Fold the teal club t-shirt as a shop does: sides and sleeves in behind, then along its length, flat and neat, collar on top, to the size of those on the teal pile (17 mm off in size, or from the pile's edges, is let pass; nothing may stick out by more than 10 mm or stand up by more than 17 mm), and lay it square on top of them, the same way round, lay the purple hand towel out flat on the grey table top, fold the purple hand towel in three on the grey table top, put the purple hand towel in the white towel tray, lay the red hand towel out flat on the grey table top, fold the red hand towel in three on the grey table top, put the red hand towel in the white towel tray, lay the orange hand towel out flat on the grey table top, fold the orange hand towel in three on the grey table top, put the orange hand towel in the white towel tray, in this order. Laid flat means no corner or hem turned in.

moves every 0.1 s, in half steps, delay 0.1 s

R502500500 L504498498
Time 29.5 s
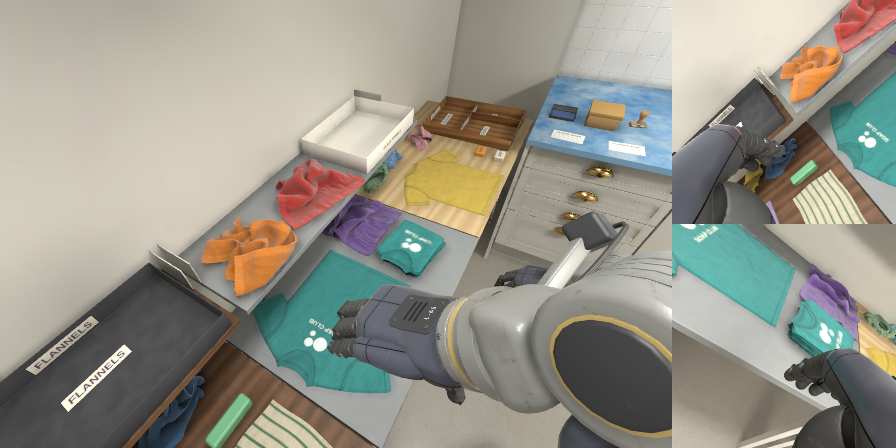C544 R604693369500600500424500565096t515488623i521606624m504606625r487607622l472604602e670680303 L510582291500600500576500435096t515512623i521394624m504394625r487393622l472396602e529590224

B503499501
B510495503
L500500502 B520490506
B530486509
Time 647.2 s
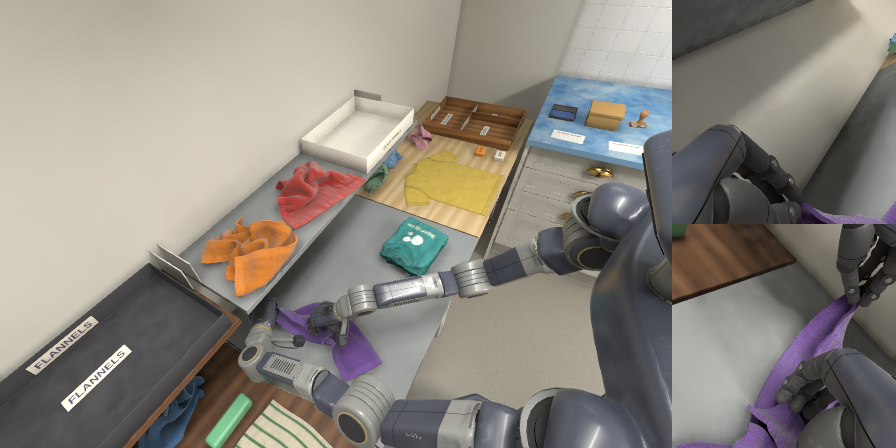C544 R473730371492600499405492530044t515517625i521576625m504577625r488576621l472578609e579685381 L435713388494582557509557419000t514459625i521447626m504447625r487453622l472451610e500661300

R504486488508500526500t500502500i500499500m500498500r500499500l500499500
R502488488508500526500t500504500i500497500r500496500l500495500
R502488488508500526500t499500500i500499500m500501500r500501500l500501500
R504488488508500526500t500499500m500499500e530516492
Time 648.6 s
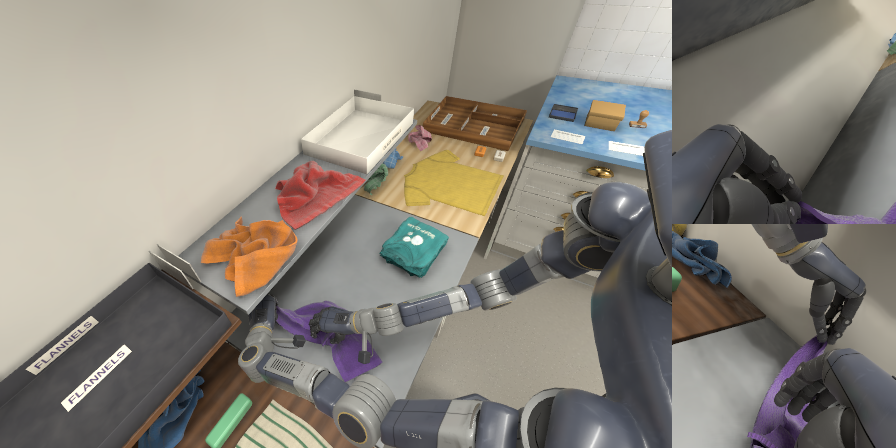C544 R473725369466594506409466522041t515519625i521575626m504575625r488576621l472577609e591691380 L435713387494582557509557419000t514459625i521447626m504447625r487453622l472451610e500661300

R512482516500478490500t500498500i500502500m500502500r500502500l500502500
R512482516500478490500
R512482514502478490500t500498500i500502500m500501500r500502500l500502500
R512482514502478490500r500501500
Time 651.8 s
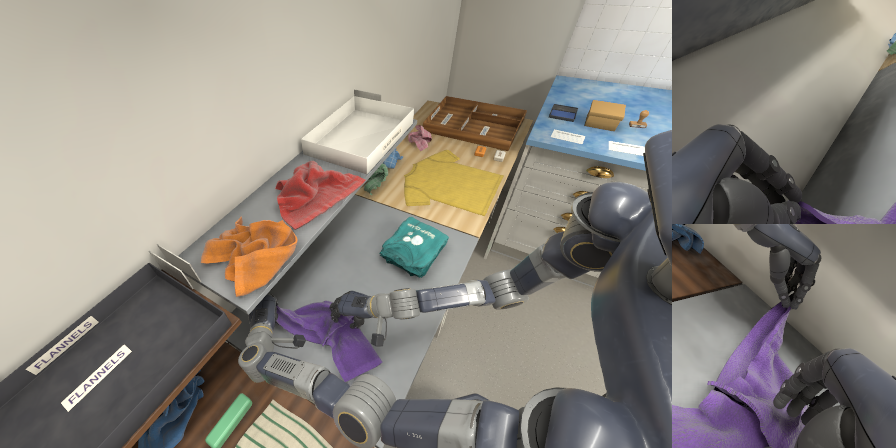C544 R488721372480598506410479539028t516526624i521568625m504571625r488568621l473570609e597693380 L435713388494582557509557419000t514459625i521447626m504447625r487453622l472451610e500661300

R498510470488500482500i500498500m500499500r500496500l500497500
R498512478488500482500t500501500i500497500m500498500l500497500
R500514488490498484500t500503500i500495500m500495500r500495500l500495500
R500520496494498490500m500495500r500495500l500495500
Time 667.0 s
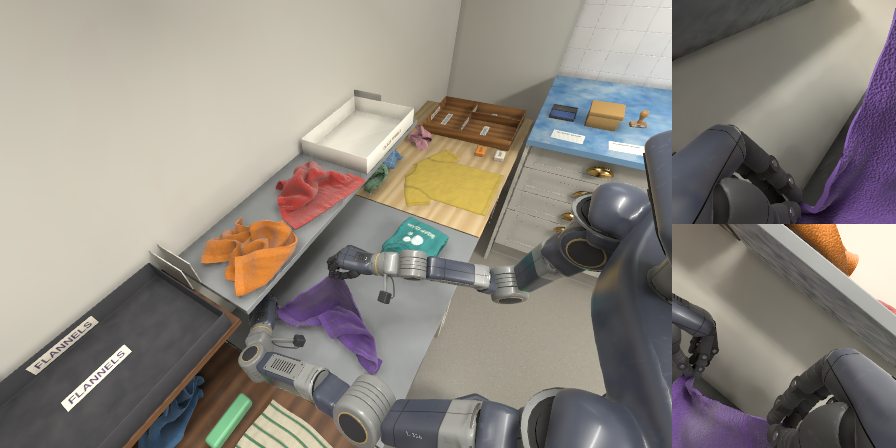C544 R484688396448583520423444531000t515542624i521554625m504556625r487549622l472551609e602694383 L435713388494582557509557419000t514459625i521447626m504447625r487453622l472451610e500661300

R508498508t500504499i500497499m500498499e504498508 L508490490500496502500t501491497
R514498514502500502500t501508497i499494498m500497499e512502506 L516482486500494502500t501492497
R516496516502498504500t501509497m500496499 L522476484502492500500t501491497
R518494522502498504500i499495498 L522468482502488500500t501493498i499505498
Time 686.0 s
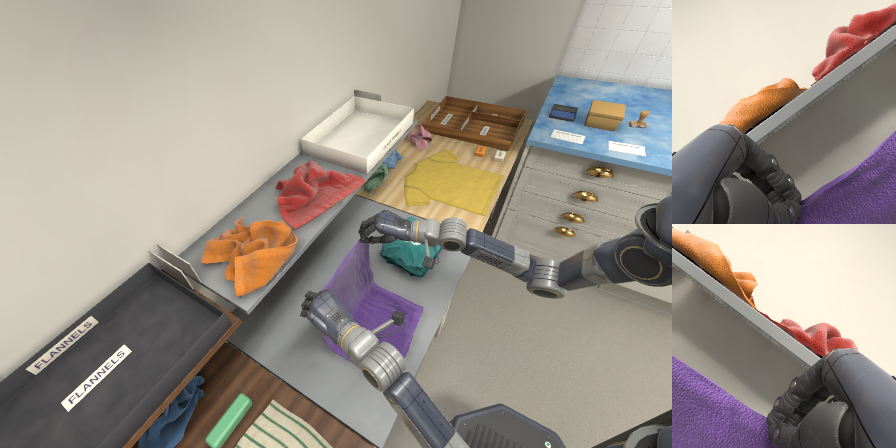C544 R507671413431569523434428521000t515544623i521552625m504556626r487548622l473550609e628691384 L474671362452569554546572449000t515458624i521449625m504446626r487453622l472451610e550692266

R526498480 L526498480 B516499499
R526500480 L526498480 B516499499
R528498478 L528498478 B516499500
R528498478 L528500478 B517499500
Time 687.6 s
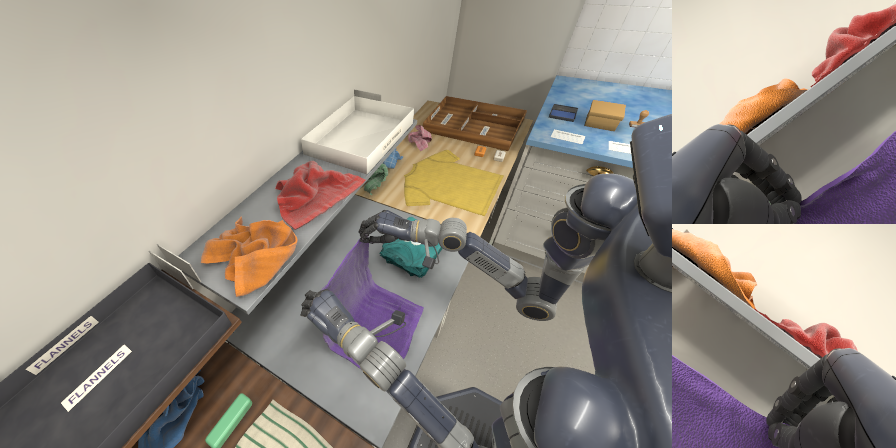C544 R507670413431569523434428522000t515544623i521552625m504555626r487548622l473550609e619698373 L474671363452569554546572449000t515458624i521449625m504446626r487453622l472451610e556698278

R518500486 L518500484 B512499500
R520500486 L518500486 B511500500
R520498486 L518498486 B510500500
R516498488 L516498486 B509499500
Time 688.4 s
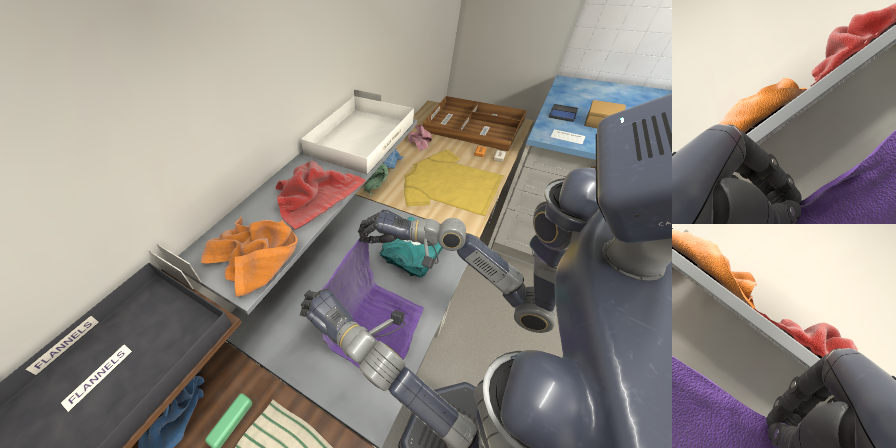C544 R507671413432569523434428522000t515544623i521552625m504556626r487548622l473550609e614698365 L473671363452569554546572448000t515458624i521449625m504446626r487453622l472451610e560698283

R508498494 L508500494 B504500500
R508496494 L508498494
L506498496 B502499500
hold
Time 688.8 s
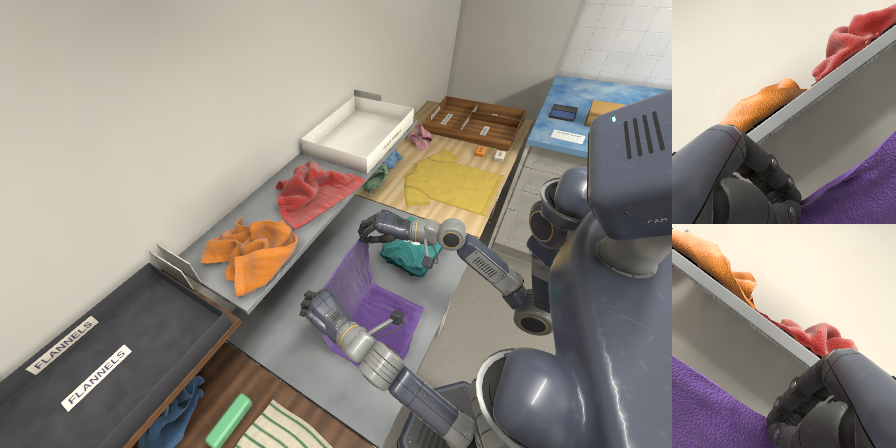C544 R507670413431569523434428522000t515544623i521552625m504555626r487548622l473550609e614698364 L473671363452569554546572448000t515458624i521449625m504446626r487453622l472451610e561698284

R502500500
hold
hold
hold
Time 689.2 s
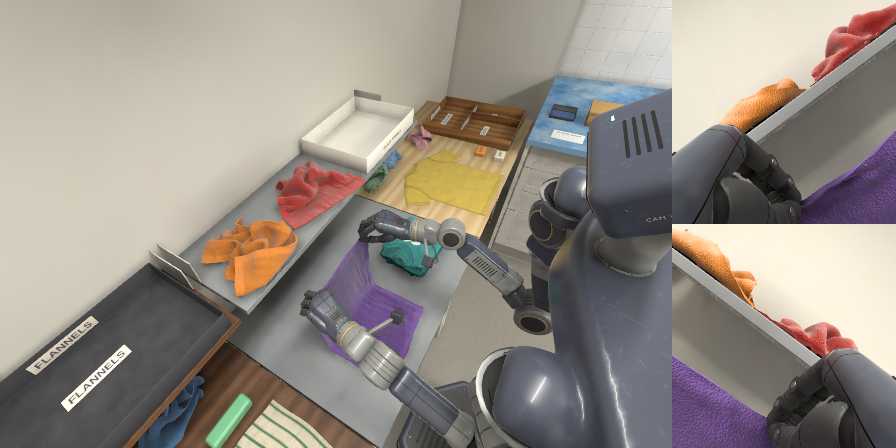C544 R507671413431569523434428522000t515544623i521552625m504555626r487548622l473550609e614698364 L473671363452569554546572448000t515458624i521449625m504446626r487453622l472451610e561698284

hold
R502498500 L502498500
Re498512516 Le486512500
Re494526530 Le476524500
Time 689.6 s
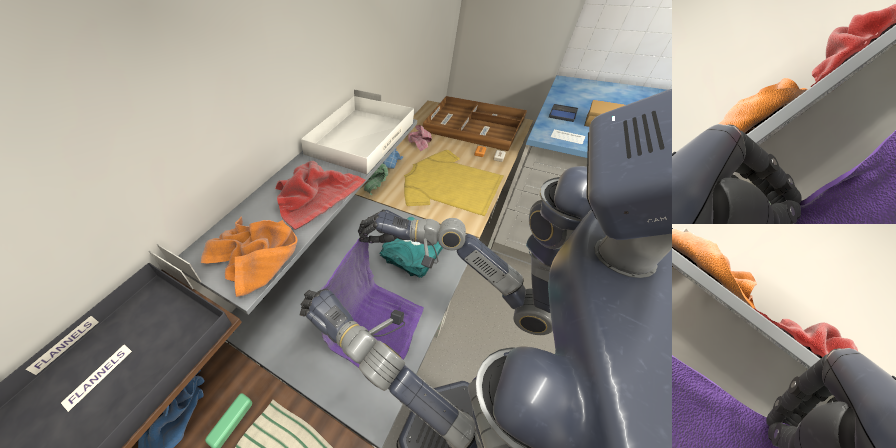C544 R507670413431569523434428522000t515544623i521552625m504555626r487548622l473550609e614698365 L474671363452569554546572448000t515458624i521449625m504446626r487453622l472451610e560699284

Re492534540 L502498498e466534500
Re490536546 Le462536500
Re490534550 Le460536500
Re490530548 Le462532500
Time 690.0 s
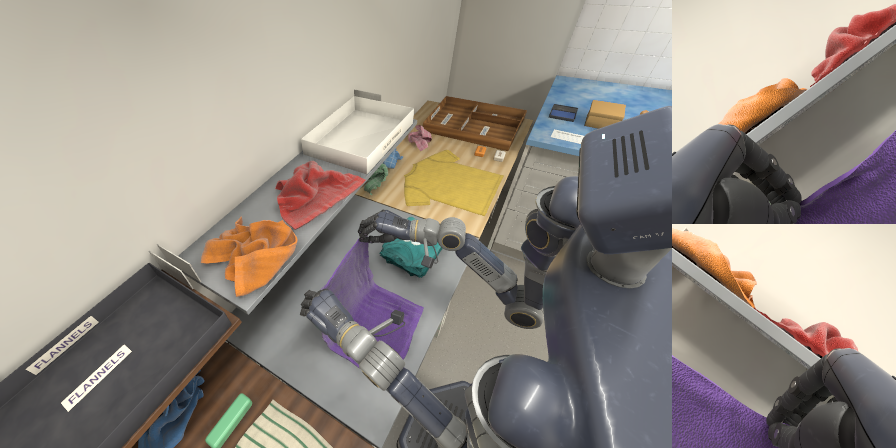C544 R506671413431569523434428522000t515544623i521552625m504555626r487548622l473550609e612706374 L473671363452569554546572448000t515458624i521449625m504446626r487453622l472451610e553706284

Re492524538 Le468524500
R502500498e494514524 L502500498e480516500
R502500498 L502500498
hold
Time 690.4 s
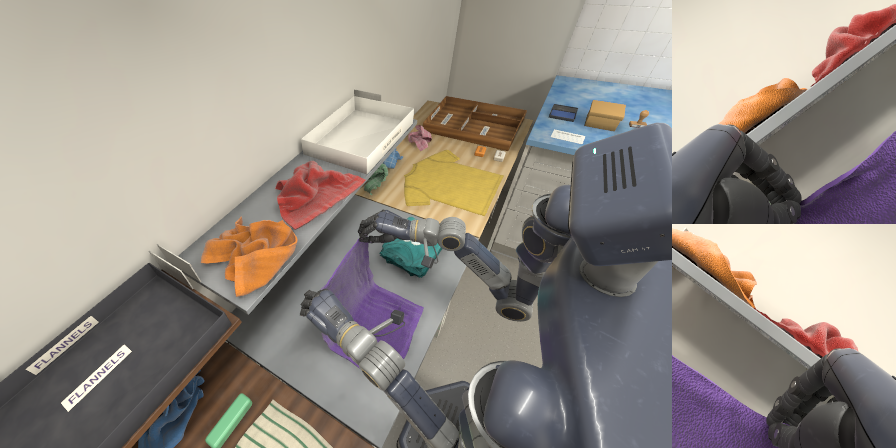C544 R507671413431569523434428522000t515544623i521552625m504555626r487548622l473550609e611710380 L474671363452569554546572448000t515458624i521449625m504446626r487453622l472451610e548710284

hold
hold
hold
hold
R486520510500500498500 L486520510498500498500
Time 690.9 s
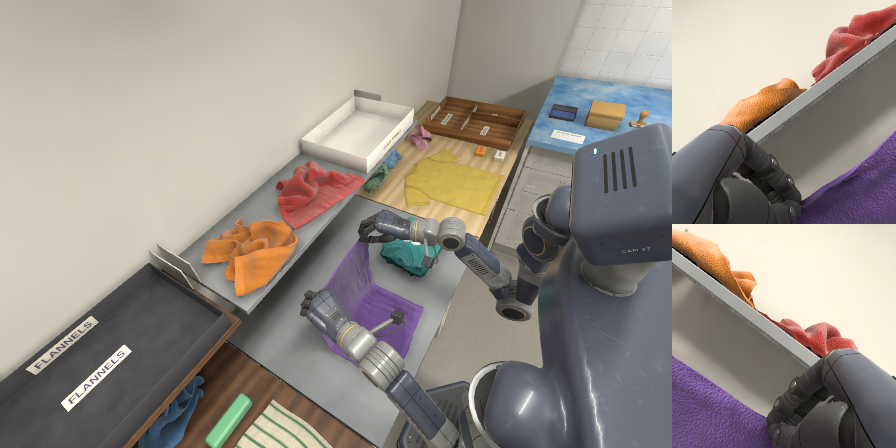C544 R507671413431569523434428522000t515544623i521552625m504555626r487548622l473550609e611710380 L473671363452569554546572448000t515458624i521449625m504446626r487453622l472451610e548710284

R470540520498500494500 L468540522496500496500
R462548526498500492500 L462546526494500496500
R462548526498500494500 L462548524494500496500
R466546524496500494500 L464546522494500496500
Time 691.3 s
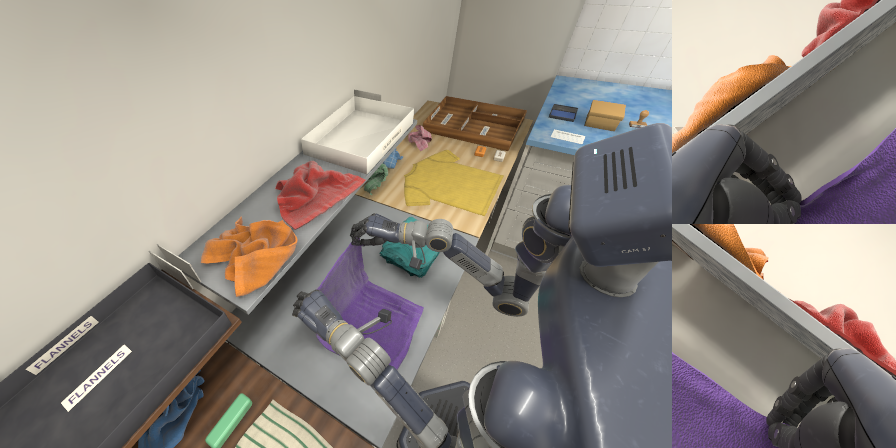C544 R498682419435573521430432523000t515544623i521552625m504555626r487548622l473550609e609709385 L464682369455573551549568445000t515458624i521449625m504446626r487453622l472451610e543710284

R466544522496500494500 L466544522494500496500
R466542524498500494500 L466542522494500496500
R466544524498500492500 L466544524494498496500
R466544524498500492500 L466544524494498496500
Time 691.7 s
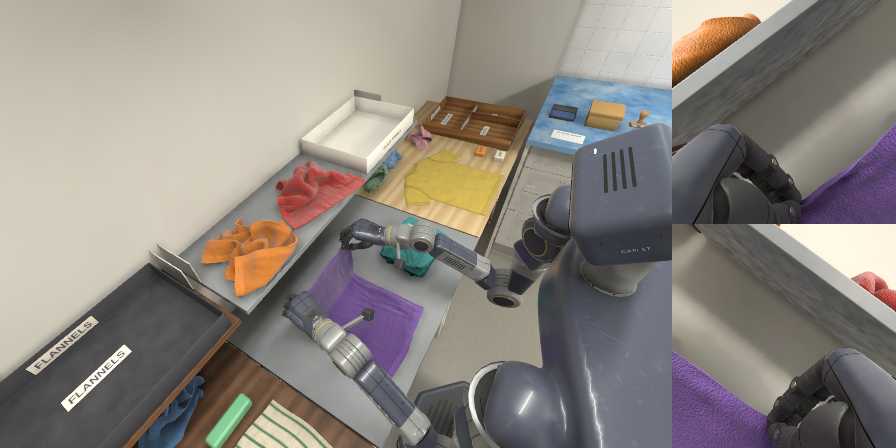C544 R491691424439577520427436524000t515544623i521552625m504555626r487548622l473550609e606708392 L458691373458577548551564442000t515458624i521449625m504446626r487453622l472451610e537709285

R466544524498500494500 L466544522496500496500
R466542522498500494500 L466542522496500494500
R466542522498502492500 L466542522494500494500
R466542522498502492500 L466542522492500494500t501494498
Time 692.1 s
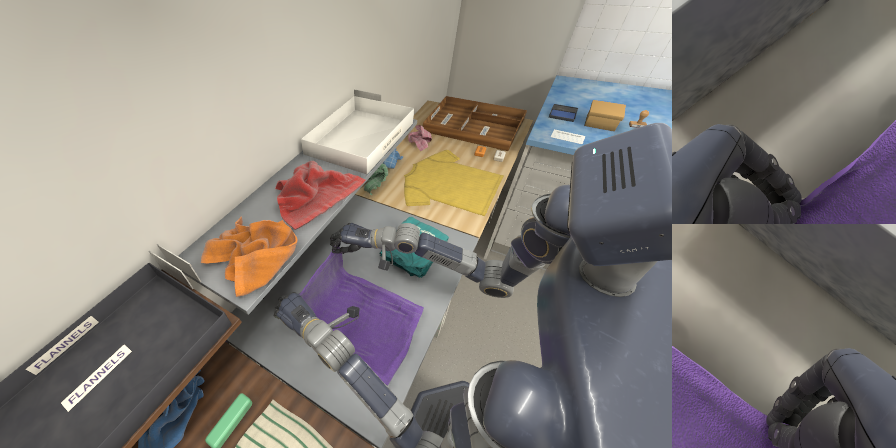C544 R483701429444581519423441526000t515544624i521552625m504555626r487548622l473550609e602706398 L450701379461581544554559440000t515458624i521449625m504446626r487453622l472451610e530707286

R466542524498500492500 L466544524492500494500
R466542524498500492500 L466544524494500496500t501493498i500503499
R466542522496500492500 L466542522494500496500t500494498
R468540520496500492500 L466540520494500494500t500493498
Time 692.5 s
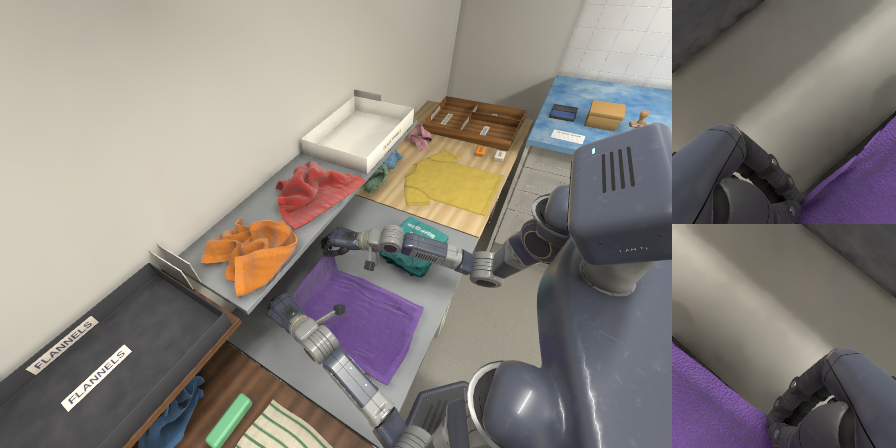C544 R474712435450585516419448527000t515544624i521552625m504555626r487548622l473550609e596702405 L441712385465585539556553436000t515458624i521449625m504446626r487453622l472451610e522704289

R468538522498500492500 L468538520494500494500t501492498i500504499e458480514
R470536520498500492500i499494498 L470536520494500494500t501491497e460480514
R472534518498500492500 L472532520494500496500t501490496i499505498m500504498e464480518
R474532518498500494500m500496498 L474530518494500496500t501491497e468480520
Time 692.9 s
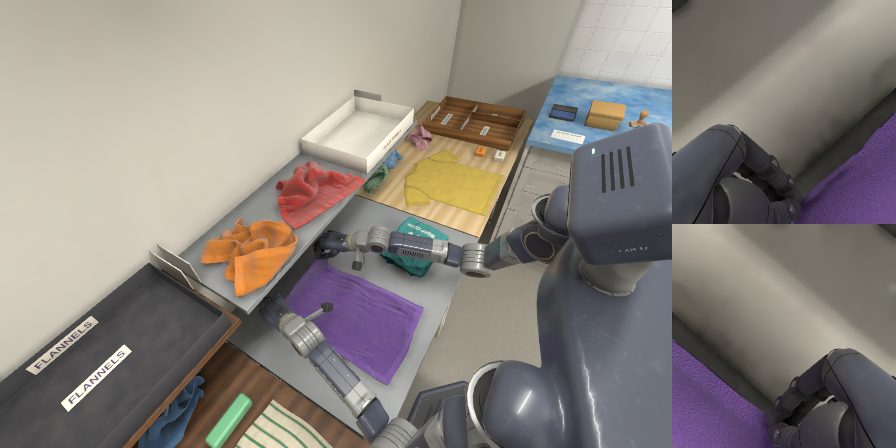C544 R468720439455588515416453528000t515544624i521552625m504555626r487548622l473550609e589698410 L435720389469588536558547434000t515457624i521449625m504446626r487453622l472451610e513700292

R476530518498500494500 L476528516496498496500t501492497i499504498m500503498e470480520
R478528514498500494500 L476528514496498496500t501495499i500503499m501502499
R478526514500500496500 L478526514496500498500
R478524514500500496500 L480524514496500498500
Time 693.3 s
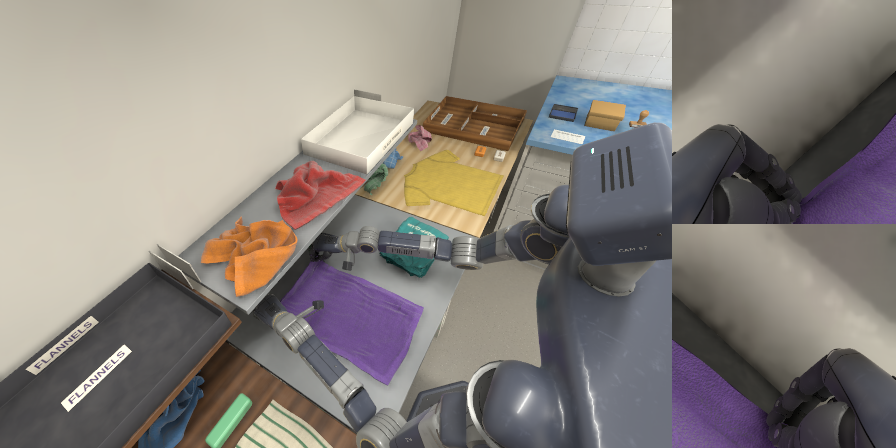C544 R462727443459590514414457528000t515544624i521552625m503555625r487548622l473550609e583694414 L429727392471590532560543433000t515457625i521448626m504446626r487453622l472451610e507696296

R480522512498500494500 L480524514496500496500
R482522512498500494500 L480522514496500496500
R484518512498500496500 L482518510496500498500
R490510506 L492508506
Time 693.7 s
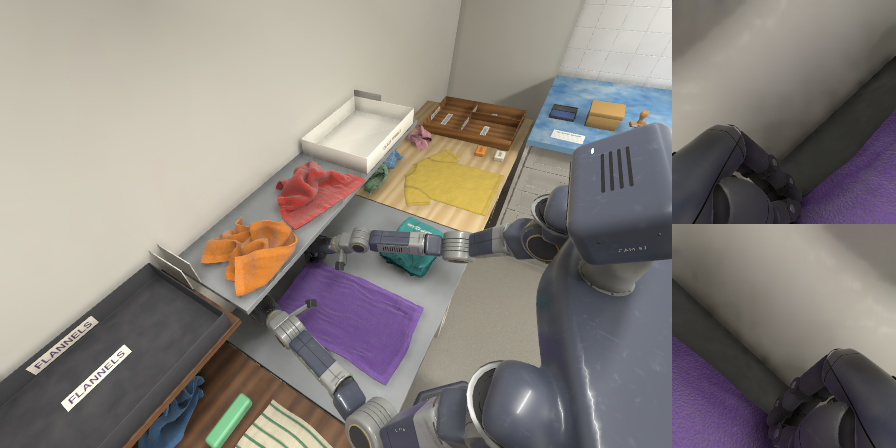C544 R457732446463592512413461529000t515544624i521552625m503555625r487548622l473550609e576689416 L424733395474592529561539431000t516457625i521449625m504446626r487453622l472451610e502691301

hold
L504498498500500500500
hold
hold
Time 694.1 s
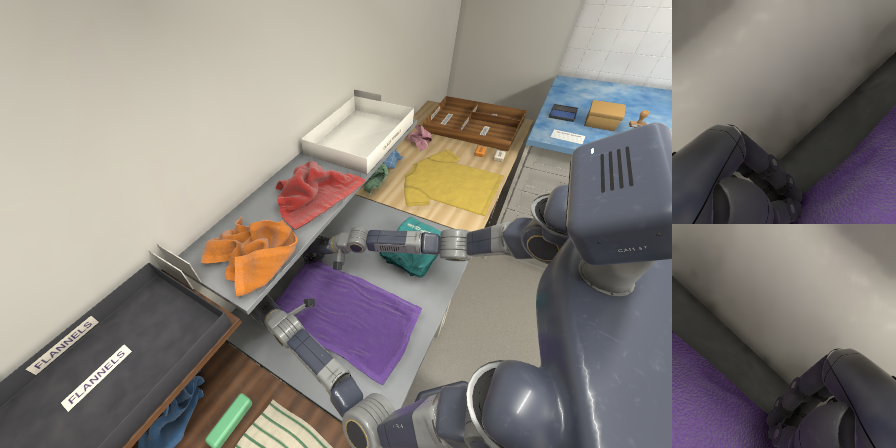C544 R457732446463592512413461529000t515544624i521552625m503555625r487548622l473550609e576688416 L424732395474592529561539431000t516457625i521449625m504446626r487453622l472451610e502691301

R502500500 L500500500t500496498i500503499m500503499
R500502502t501505498i500497499m501498499r500503500l499502500 L498502500t500498499i500501500m500502499r500497500l500497500
R498500502t501496500i500503500m501502500r500508500l498508500 L498500500t500505500i500495500m500497499r500492500l500492500
R498498500t500493501i500505500l500506500 L498500500t499505500m500498499l499488501
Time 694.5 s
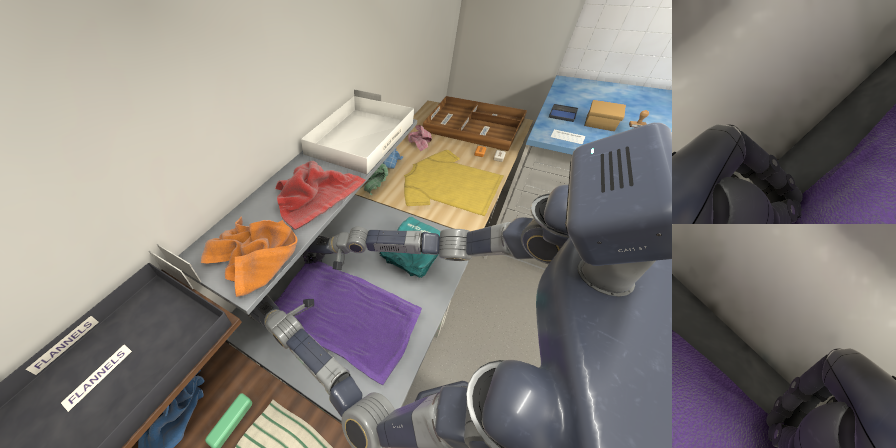C544 R457733446463592512413461529000t515543624i521553625m504556626r487551622l472553609e575688416 L423733396474592529561539431000t516459624i521447626m504445626r487450621l472448610e501690302

R498498502t500488501i500510501m500506500r500510500l500508500 L496498502t499510500i500488501m500493500r500490500l500488500
R496498506t500491501i500507501m500504500r500505500l500505500 L494498502t499505500i500495500m500498500r500494500l501495499
R494498508t500488500i500510500m500507499r500508500l500507500 L492498502t500510500i500494500m500494500r500491500l501494499
R496500508t499492500i500503499m500503500r500504500l501505500 L490498502t500506500i500499499m500497500r500495500l500497500
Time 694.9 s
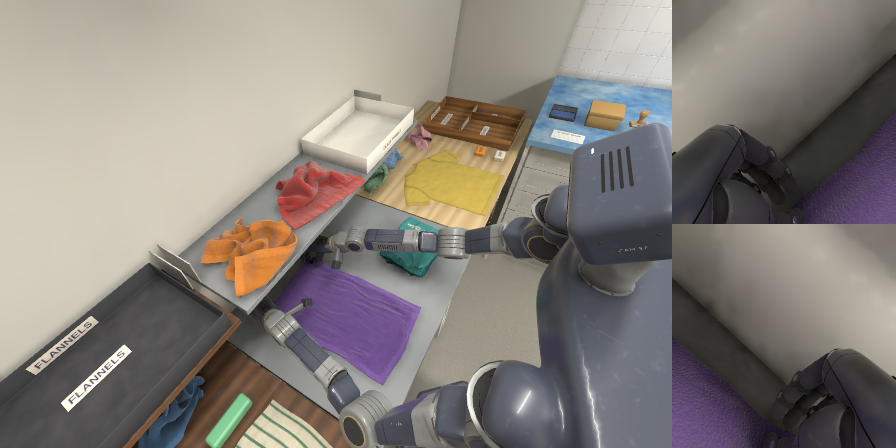C544 R455733448463592512413461529015t516532624i521562626m504562625r487560622l472561609e573686417 L422733396474592529561539431012t515466624i521439626m504440625r487440621l473438609e500689303

R496500508t499490500i500504500m500505500r500506500l501507500 L490498502t500510500i500495500m500494500r500493500l500494500
R496500510t498490500i500503500m500504500r500505500l500506500 L492500500r500496500
R498500508t497490500i500504500m500504500r500505500l500506500 L494500500t498510500i500495500m500495500r500495500l500495500
R500500504t496490500i500504500m500504500r500505500l500505500 L496500500t497509500i500496500m500496500r500496500l500496500
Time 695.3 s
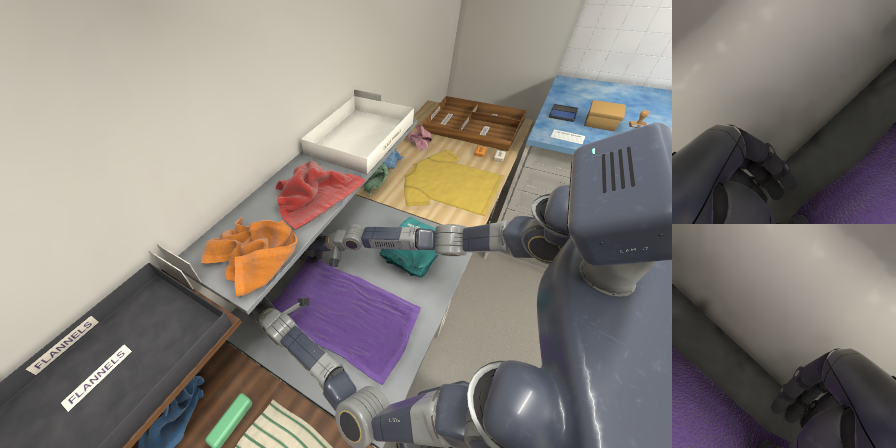C544 R454732450462592512413461529029t517524624i521568625m504568625r487568622l473570609e571684418 L419733397474592530561539431027t518475624i521433625m504433625r487432621l472431609e498686304

R502492500500500498500m500503500 L500490500498500500500t496509500i500496500m500496500r501496500l500496500
R506480500t496491500i500503500m500504500r500504500l500504500 L502478496498500498500t496510500i500496500m500496500r501496500l500496500
R506466498500500498500t496493500e506494512 L504466494t496508500r500497500
R508460492500500498500t499500500i500503500r500502500e506494512 L508458496498500500500t500500501i500497500m500497500r500498500l500497500
